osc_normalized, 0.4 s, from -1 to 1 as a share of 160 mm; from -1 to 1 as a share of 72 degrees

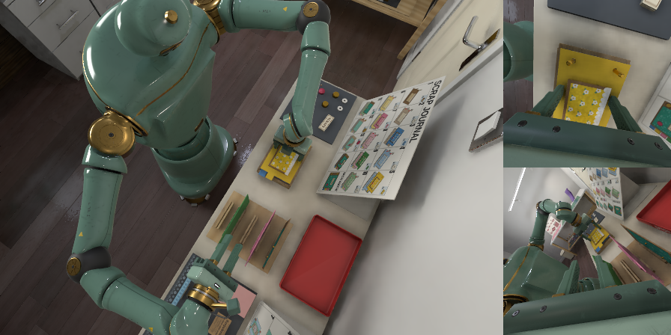R 521 -315 222, -5 94 -33, 77 -17 -61, 30. L 516 46 48, -1 2 -100, 100 -1 -1, 83. Base. Camera 577 -313 920, -16 27 -95, 87 50 0

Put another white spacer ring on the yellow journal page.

[0.079, -0.205, -0.124, -0.043, -0.176, 0.063, 0.45, 0.084, 0.253, 0.254, -0.007, -0.003, 0.002, 0.22, 0.000, 0.000, 0.000]
